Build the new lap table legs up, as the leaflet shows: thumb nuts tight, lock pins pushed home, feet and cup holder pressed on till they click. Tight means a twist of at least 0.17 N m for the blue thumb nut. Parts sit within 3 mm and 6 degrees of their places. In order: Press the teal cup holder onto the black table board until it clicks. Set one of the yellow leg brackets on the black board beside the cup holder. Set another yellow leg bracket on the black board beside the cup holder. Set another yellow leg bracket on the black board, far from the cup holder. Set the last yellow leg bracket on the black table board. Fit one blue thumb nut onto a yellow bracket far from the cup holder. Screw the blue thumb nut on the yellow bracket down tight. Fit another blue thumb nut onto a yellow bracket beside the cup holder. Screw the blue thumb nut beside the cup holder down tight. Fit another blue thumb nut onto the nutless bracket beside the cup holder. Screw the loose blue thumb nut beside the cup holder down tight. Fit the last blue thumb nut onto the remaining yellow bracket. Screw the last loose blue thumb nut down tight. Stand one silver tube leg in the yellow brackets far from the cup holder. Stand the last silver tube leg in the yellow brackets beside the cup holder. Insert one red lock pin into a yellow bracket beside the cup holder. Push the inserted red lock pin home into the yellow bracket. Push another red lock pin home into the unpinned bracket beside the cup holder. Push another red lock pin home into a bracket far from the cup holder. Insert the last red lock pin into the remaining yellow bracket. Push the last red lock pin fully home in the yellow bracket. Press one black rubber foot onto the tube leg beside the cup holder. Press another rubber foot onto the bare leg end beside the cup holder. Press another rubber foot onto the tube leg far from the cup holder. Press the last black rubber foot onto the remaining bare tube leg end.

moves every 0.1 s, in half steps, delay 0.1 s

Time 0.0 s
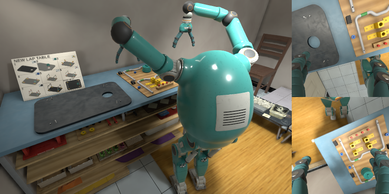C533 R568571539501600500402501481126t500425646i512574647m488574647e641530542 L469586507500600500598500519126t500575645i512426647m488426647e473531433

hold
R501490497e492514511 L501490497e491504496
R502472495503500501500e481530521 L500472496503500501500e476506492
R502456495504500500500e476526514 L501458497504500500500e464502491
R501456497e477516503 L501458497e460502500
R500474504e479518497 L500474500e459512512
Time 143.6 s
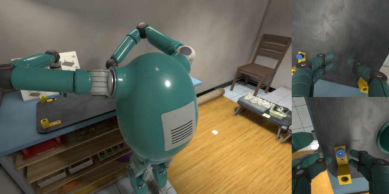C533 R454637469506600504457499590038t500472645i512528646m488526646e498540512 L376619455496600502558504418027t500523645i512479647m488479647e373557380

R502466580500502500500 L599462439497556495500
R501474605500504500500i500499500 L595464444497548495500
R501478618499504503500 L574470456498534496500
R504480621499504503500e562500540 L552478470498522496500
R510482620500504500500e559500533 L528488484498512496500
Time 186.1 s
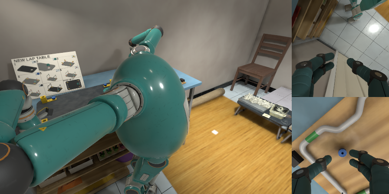C533 R471638595501600501600499503038t500472646i512527647m488527647e520550544 L407610344500600501588501452027t500523645i512479647m488479647e448549280

R502512499t500505500i500496500m500496500
R504524500i500495500m500495500
R504530498t500506500i500495500m500495500
R502530499t500505500i500495500m500495500
R502524499t500505500i500495500m500495500
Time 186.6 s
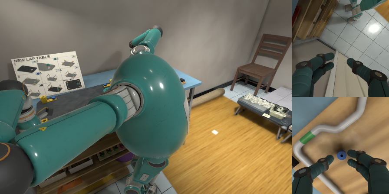C533 R472644595501600501600499503027t500478646i512522647m488522647e517550545 L407610344500600501588501452027t500523645i512479647m488479647e448549280

R500516500t500505500i500495500m500495500
R500508500t500505500i500495500m500495500
Rt500505500i500495500m500495500
Rt500505500i500495500m500495500
Rt500502500i500499500m500499500
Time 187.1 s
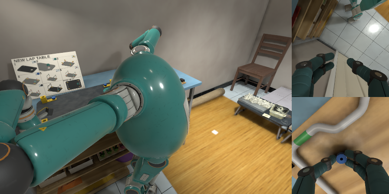C533 R472646594501600501600499503016t500483646i512517647m488516647e516551545 L407610344500600501588501452027t500523645i512479647m488479647e448549280

Rt500507497i500496498m500496498
Rt500512494i500491496m500492496
R500498500t500516492i500488495m500488495
R500476500t500514494
R500450500
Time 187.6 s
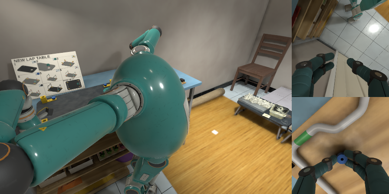C533 R472644595501600501600499503012t500486645i512515646m488516646e518550545 L407610344500600501588501452027t500523645i512479647m488479647e448549280

R500424500m500487496
R497406499500496500500i500491497
R483398497501484497500
R462404496501468497500
R434424493501448497500e468502512
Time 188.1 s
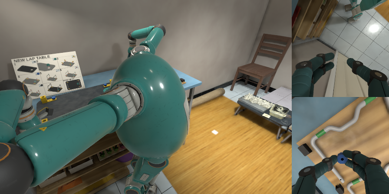C533 R468619594501600502599499515011t500487645i512513645m488516647e522548542 L408610344499600501588501452027t500523645i512479647m488479647e448549280

R411446486503430496500
R403464479502422495500i500494498m500486494
R403476475502422495500t500508497i500497500m500489496
R404488469503422496500i500497499
R406496464503422496500m500490496
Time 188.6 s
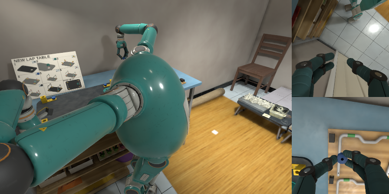C533 R443610588503600505565494576012t500486645i512514646m488516647e506547547 L407610344499600501588501452027t500523645i512479647m488479647e448549280

R406500459500422496500t500510496i500494498m500489496
R406502455500422496500t500509496i500495498m500490496
R411502451500422496500t500510496
R413500447500422496500i500494498m500489496
R416500443500422496500t500512495i500492497m500488495e434494493
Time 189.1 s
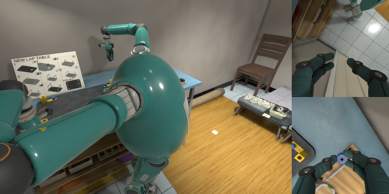C533 R418610576503600507496493600013t500486645i512514646m488516646e488548548 L407610344500600500588501452027t500523645i512479647m488479647e448549280

R418500438500422496500t500513495
R420498433500422496500t500514494i500491497m500487495
R422502429500422496500
R428500426500422496500
R430500423499422494500
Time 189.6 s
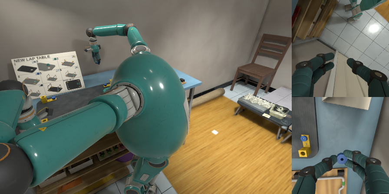C533 R396610557502600509429495570012t500486645i512514646m488516646e470547545 L407610344500600501588501452027t500523645i512479647m488479647e448549280

R434500417497422495500e437496476
R437500413497422495500
R440500411500422496500
R443500408500422496500
R448500403497422495500
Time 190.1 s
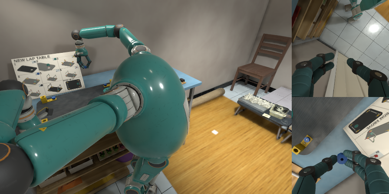C533 R378610533501600509400501503012t500486645i512514646m488516646e453547537 L407610344500600501588501452027t500523645i512479647m488479647e448549280

R454500402497422495500e446498462
R459500400497422495500
R463498398498422496500
R468502395497422495500
R472502393499422494500
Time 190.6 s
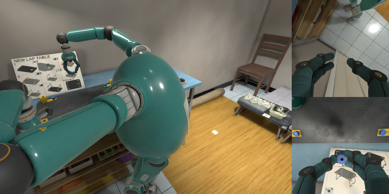C533 R367610505500600507425505434012t500486645i512514646m488516646e438548526 L407610344500600501588501452027t500523645i512479647m488479647e448549280

R476500393498422496500e453500450
R482500391498422496500e458498447
R488500390498422496500e460502446
R491500388497422495500e462504445
R498500387496422496500e463506444
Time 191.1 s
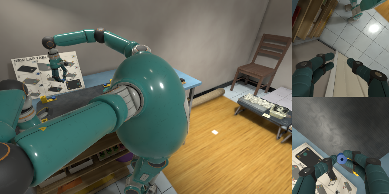C533 R363610475500600506490506401012t500486645i512514646m488516646e426549512 L407610344500600501588501452027t500523645i512479647m488479647e447549280

R502500387496422497500e468506444
R508500386496422497500e471504441
R516510387496422496500e470510439
R518514388496422497500e475512441
R522524391496422497500e477518440
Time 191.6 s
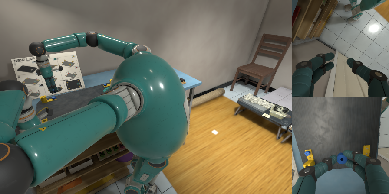C533 R365612443501600503561502420012t500486645i512514646m488516646e418551495 L407610344500600501588501452027t500523645i512479647m488479647e448549280

R527536393495424498500e478524442
R530548398495428498500
R525568425497446499500
R517586454497466499500
R508582480497484499500
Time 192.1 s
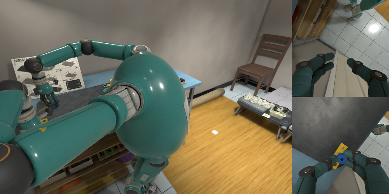C533 R372625421501600501593499463012t500486645i512514646m488516646e413558483 L407610343500600501588501452027t500523645i512479647m488479647e448549280

R502562495
R500534500
hold
hold
hold
R499514503e500500496
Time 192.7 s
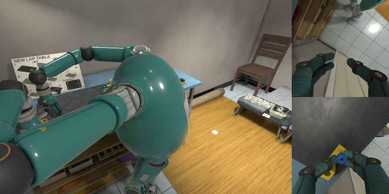C533 R372636420502600500595498467012t500486645i512514646m488516646e412566482 L407610344499600501588501452027t500523645i512479647m488479647e448549280

R497526504501498497500e499508494
R497526504
R501524502
R500516500
R500516500500508500500
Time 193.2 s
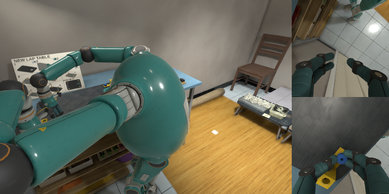C533 R372642420503600501595497468012t500486645i512514646m488516646e412569481 L407610344500600501588501452027t500523645i512479647m488479647e448549280

R500510500497548504500
R501502502496588506500
R504502503495608507500e503490519
R503502501495612507500
R502500499496612504500
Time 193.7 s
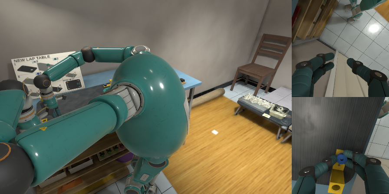C533 R373643420497600497556499417012t500486645i512514646m488516646e413568485 L408610344499600501588501452027t500523645i512479647m488479647e448549280

R500500500492614502500e500492509
R500500500493614499500
R499500498494612496500
R497500499494612496500e500496500
R497500499492610497500
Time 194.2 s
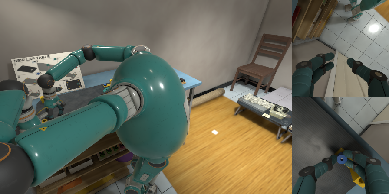C533 R373643420494600497455494411012t500486645i512514646m488516646e413567486 L408610344500600501588501452027t500523645i512479647m488479647e448549280

R498500501491612496500
R498500501491612496500e501494502
R498500501493612495500
R496500502493612495500
R496500502493612495500e500496500
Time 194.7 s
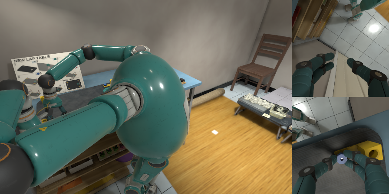C533 R374643420494600495400494495012t500486645i512514646m488516646e413567486 L408610343499600501588501452027t500523645i512479647m488479647e448549280

R497500504493612495500
R499500503493612495500
R499500503493612495500e500492500
R499500503493614495500
R499500503493612495500
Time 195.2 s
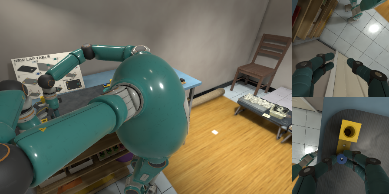C533 R373643419493600495437500578012t500486645i512514646m488515646e413565486 L407610343500600501588501452027t500523645i512479647m488479647e448549280

R499500503493612495500
R502500504493604495500e501492497
R502500504496566496500
R503500501499524498500
R503500501i500493497
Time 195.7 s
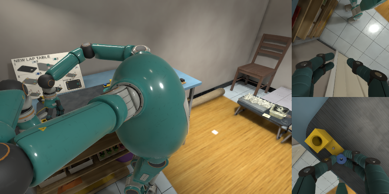C533 R373643419492600495522506597012t500485646i512513646m488515646e413564485 L407610344499600501588501452027t500523645i512479647m488479647e448549280

hold
Rt500511495i500495498m500491497
R503498501t500504499i500498500m500497499
R503494501t500499500i500501500m500501500
R503494501500494500500t500498500i500502500m500502500
R504492500500482500500t500497499i500504500m500504500
R503490501504448503500t500497499i500504500m500504500
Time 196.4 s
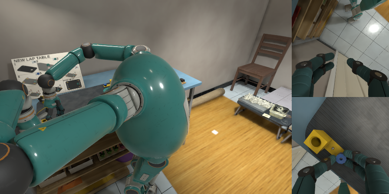C533 R373643420493600495521506598017t500482646i512515646m488516646e413564486 L407610344500600501588501452027t500523645i512479647m488479647e448549280

R503492501506414504500t500495499i500506500m500505500
R501494502507398505500t500496500e499498503
R499494503507394505500t500498500i500503500
R501494502507394505500
R501498502507394505500m500500501e501502502
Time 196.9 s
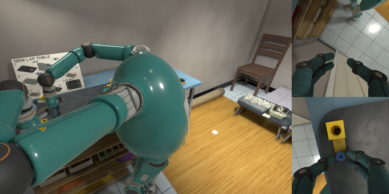C533 R373641420493600495441500580027t500477645i512521646m488521646e413564487 L407610344500600501588501452027t500523645i512479647m488479647e448549280

R502500504507394505500
R499500503507394505500
R499502503508394503500e499504498
R498500501509394504500
R497498499507394505500
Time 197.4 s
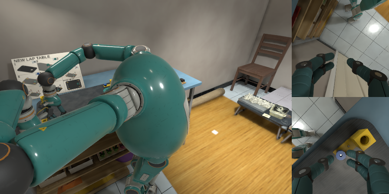C533 R374641421494600495400494503027t500477645i512521646m488521647e414565487 L407610344500600501588501452027t500523645i512479647m488479647e448549280

R500500500506394504500e500502500
R498500501507394505500
R498500501507394505500
R498500501507394505500e499502498
R497500499507396505500
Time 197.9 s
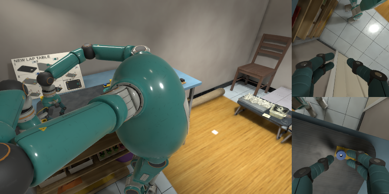C533 R373640421494600496453494412027t500477645i512521646m488521647e413566487 L407610344500600501588501452027t500523645i512479647m488479647e448549280

R499500498507396505500
R499502498507394505500e499500498
R499500498507394505500
R499498498507394505500
R499500498509394504500
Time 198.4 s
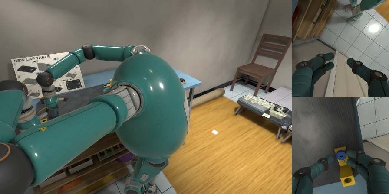C533 R373640420493600496549500413027t500477645i512521646m488521647e413567487 L407610344500600501588501452027t500523645i512479647m488479647e448549280

R499500498509394504500e501498497
R500500500507394505500
R502500499507394505500
R502506499506394504500e500502500
R501510497507394505500
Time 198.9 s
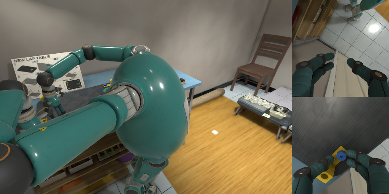C533 R373641420492600496600507494027t500477645i512521646m488521647e413567487 L407610344500600501588501452027t500523645i512479647m488479647e448549280

R501510497507394505500
R502512499506402504500
R500506500504438503500
hold
hold
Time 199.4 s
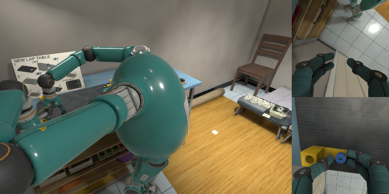C533 R373643420493600495575508566027t500477645i512521646m488521647e413569487 L407610344500600501588501452027t500523645i512479647m488479647e448549280

R500500500500500500500
hold
Rt500504500i500496500m500495500
R500500500500504500500t500505500
R500500500500506500500i500496500m500494500
R500500500500508500500t500505500i500496500m500496500
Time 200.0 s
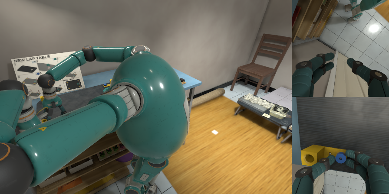C533 R373643420493600496576509564019t500481645i512518646m488517647e413569487 L407610344500600501588501452027t500523645i512479647m488479647e448549280

R500500500500518500500t500501499i500499500m500499499e499492498
R500500500496550497500t500506498i500496499m500495498
R500500500494586496500t500511495i500493497m500492496
R498500501493602495500t500510496i500494497m500493497e499498498
R499500503493606495500t500510497i500494498m500493498
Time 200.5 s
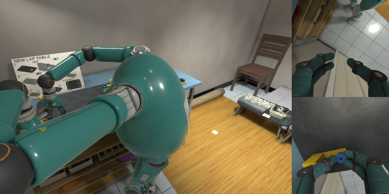C533 R373643420493600496599508513014t500484645i512515646m488514646e413569486 L407610344500600501588501452027t500523645i512479647m488479647e448549280

R499500503493606495500t500511496i500493498m500492498
R499500503493606495500t500512495i500492497m500491497e500498500
R501500502493606495500t500513495i500490497m500489496
R501500502493606495500
R501500502493606495500e500496500
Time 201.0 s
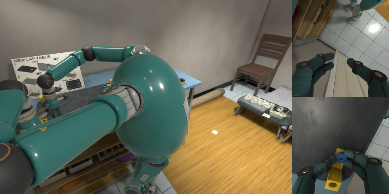C533 R372643420493600496564502423013t500485644i512515646m488514646e413569486 L407610344500600501588501452027t500523645i512479647m488479647e448549280

R501500502493606495500
R501500502493606495500
R501500502493606495500
R501500502494606496500e501496502
R501500502494604496500i500489495m500488495
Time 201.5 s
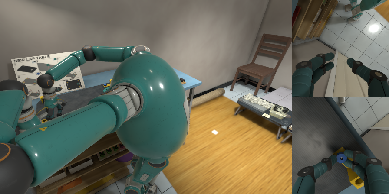C533 R373643420494600497470495405013t500485644i512516646m488514646e413568487 L407610344500600501588501452027t500523645i512479647m488479647e448549280

R500500500493606495500
R500500500493606495500e501496502
R500500500491606496500
R500500500492606497500
R500500500494606496500e501496502
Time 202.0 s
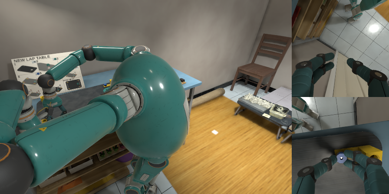C533 R373643420494600496404493474013t500485644i512516646m488514646e413568487 L408610344500600501588501452027t500523645i512479647m488479647e448549280

R500500500493606495500
R500500500493606495500
R500500500494606496500e501494502
R500500500494606496500
R498500501493606495500
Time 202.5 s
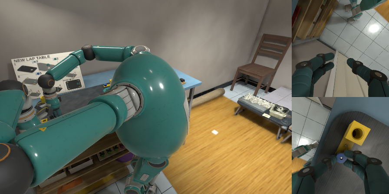C533 R374643420494600496420497560013t500485645i512516646m488514646e413567487 L407610344500600501588501452027t500523645i512479647m488479647e448549280

R498500501491606496500e501494502
R500500500494606496500
R500500500494606496500
R500500500494598496500
R501500502496560497500
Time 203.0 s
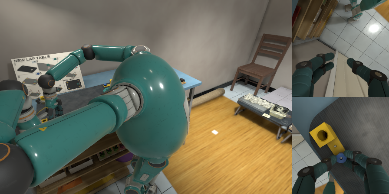C533 R373643419492600495515506599013t500484645i512515646m488513646e413567486 L407610344500600501588501452027t500523645i512479647m488479647e448549280

R501500502499522498500
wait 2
R501498502t500510496i500493497m500493497
R501496502500498500500t500503499i500498499m500497499
R501496502500494500500t500499500i500501500m500501500
R502494499501482502500t500498500i500502500m500502500e500490500
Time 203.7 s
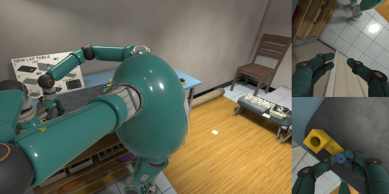C533 R373643420493600496524506597014t500483645i512515645m488513646e413567486 L407610344500600501588501452027t500523645i512479647m488479647e448549280

R502492499504444503500t500498500i500504500m500504500
R501490502506406504500t500497500i500504500m500504500
R501492502507390505500e502498504
R501494502507388505500m500504501e501496502
R501496502507388505500t500498500i500501501
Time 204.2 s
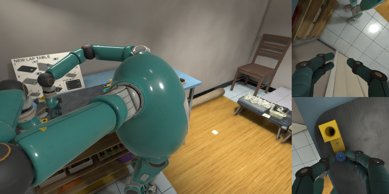C533 R373641420493600495454501589022t500479646i512520646m488518646e413565487 L407610344499600501588501452027t500523645i512479647m488479647e448549280

R501500502507388505500i500501501m500503501
R499500503507388505500i500501501e500500500
R499500503507388505500i500501500
R498498501507386505500m500501500
R498502501509388504500
